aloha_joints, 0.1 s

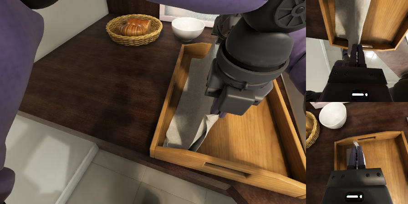R joints 104 0 -100 37 -118 44 53, 637 -14 143, 84 6 -53, 4 -100 -4, 2. L joints 132 13 -101 103 -66 80 87, 327 -25 142, 13 -1 -99, 4 -100 1, 2. Torso joints 290. Camera 133 27 350, 62 22 -75, 34 -94 0
[2.298, 0.231, -1.771, 1.796, -1.144, 1.391, 1.526, 0.03, 1.822, -0.006, -1.751, 0.645, -2.068, 0.771, 0.932, 0.03, 0.290]

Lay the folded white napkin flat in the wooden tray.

[2.232, 0.184, -1.782, 1.784, -1.207, 1.279, 1.575, 0.00, 1.782, 0.043, -1.722, 0.612, -1.991, 0.763, 0.801, 0.00, 0.290]
